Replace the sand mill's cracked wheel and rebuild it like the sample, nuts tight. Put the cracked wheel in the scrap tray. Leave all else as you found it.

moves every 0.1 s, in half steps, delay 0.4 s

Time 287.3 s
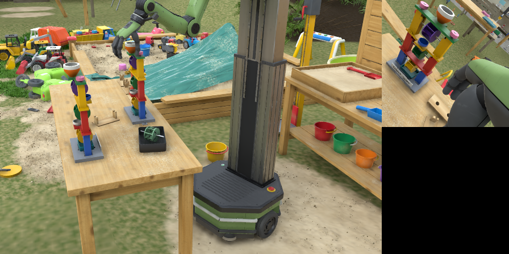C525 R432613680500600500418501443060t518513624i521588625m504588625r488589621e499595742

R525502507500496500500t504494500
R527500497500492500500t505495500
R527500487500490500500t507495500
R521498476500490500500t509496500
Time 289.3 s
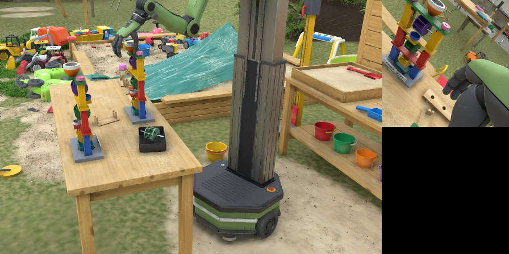C525 R433614685500600500416500446060t509512624i521588625m504588625r488589621e500596746

R512498470500490500500t509498501
R500498469500492500500t510501501
R490500471t509505501
R478500479t505507501
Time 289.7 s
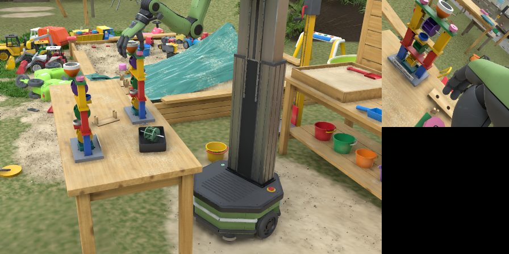C525 R439614684500600501420500441072t508501623i521588625m504588625r488589621e504598745

R470500488500504500500t501509501
R467498501500508500500t498511501
R469500512500510502500t494511500
R475502523500510502500t491509500
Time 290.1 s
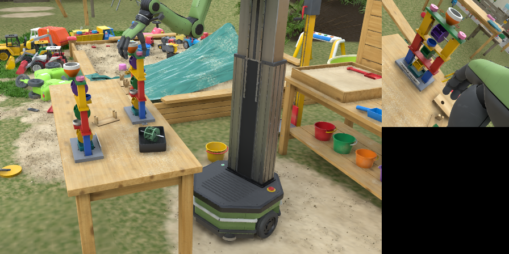C525 R438614679500600501422501438075t520497624i521588625m504588625r488589621e503596741

R486502530500510500500t488504500
R499502535502508500500t487498500
R512502529t489494500
R525502519t492491499
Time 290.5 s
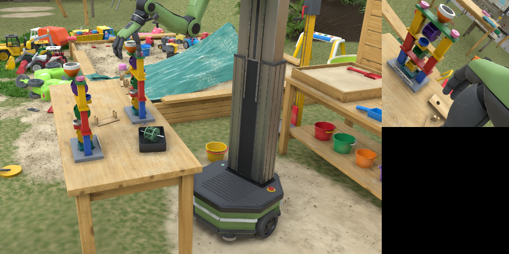C525 R432614680500600500418500443061t524512624i521588625m504588625r488589621e499595742

R529502508500496500500t497490499
R529500496500492500500t500491500
R526500485500490500500t503493500
R519500475500490500500t506495501
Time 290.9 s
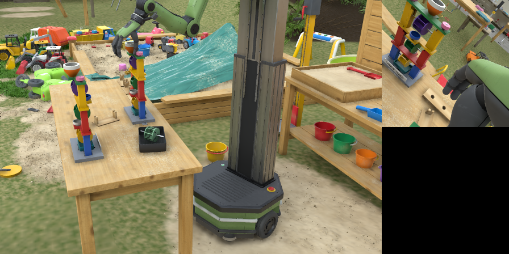C525 R433614686500600501416501446060t509512624i521588625m504588625r488589621e500596746

R512500472500490500500t507499501
R500498469500492500500t509502501
R490498471t509506501
R476498479t507509501
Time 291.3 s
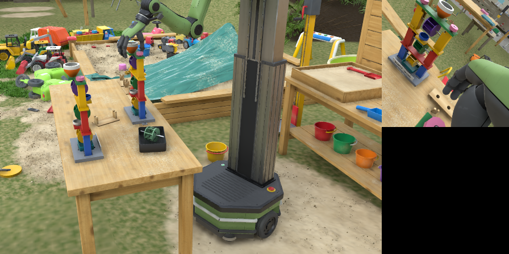C525 R439614684500600501419501441072t507500623i521588625m504588625r488589621e504598745

R470500488500504502500t502511501
R467500501500506502500t498511500
R469502514500510500500t494511500
R474502525500510500500t491507500
